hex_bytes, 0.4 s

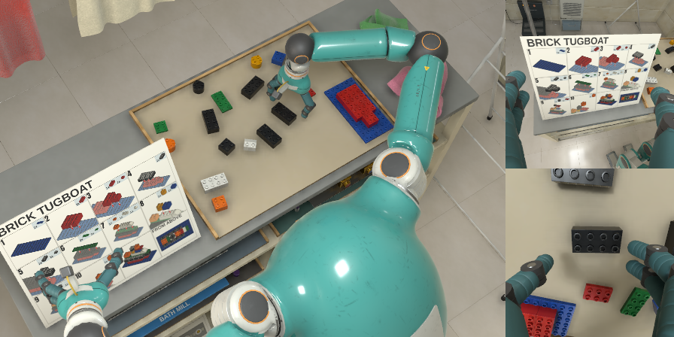R 183 1653 1109, -1 100 0, -79 -1 61, 78, tips 0 -48 146, 12 47 147, -12 47 147. L -254 1341 518, -22 58 78, 93 -11 35, 126, tips 0 75 145, 12 -74 147, -12 -74 147. Base. Camera 1720, 4 87 48, 100 -5 0

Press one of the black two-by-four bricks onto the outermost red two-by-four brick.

8508788318147F68BE60D800800800800800800800800800800800800800800800000800800800800800800800800800800800800
